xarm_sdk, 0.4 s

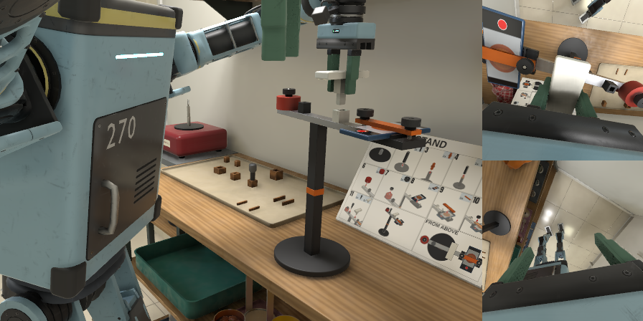R 373 -216 494, 0 0 -100, 0 -100 0, 110. L 436 208 413, 0 1 -100, -70 72 1, 39. Base. Camera 432 -654 498, -22 94 -27, 97 23 0
right.set_servo_cartesian([373.5, -216.4, 494.4, 180.0, -0.1, 0.1])
right.set_gripper_position(850)
left.set_servo_cartesian([436.5, 208.5, 413.2, 179.5, 0.1, -135.9])
left.set_gripper_position(300)
base.move(0.0, 0.0, 0.0)

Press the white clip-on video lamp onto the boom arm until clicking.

right.set_servo_cartesian([373.0, -216.3, 494.9, 179.9, -0.3, 0.1])
left.set_servo_cartesian([436.7, 196.5, 411.2, 180.0, 0.1, -139.4])
left.set_gripper_position(0)
base.move(0.1, 0.0, 0.0)
